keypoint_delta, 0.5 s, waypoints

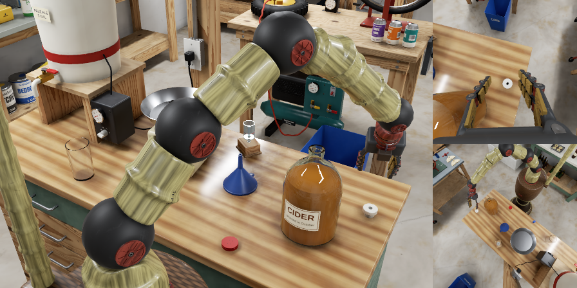R 434 795 1079, 11 88 46, 97 0 -24, 69. Base. Camera 974, -1 55 84, 100 2 0

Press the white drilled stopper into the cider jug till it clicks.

R509537489498501497499501498 B500500500
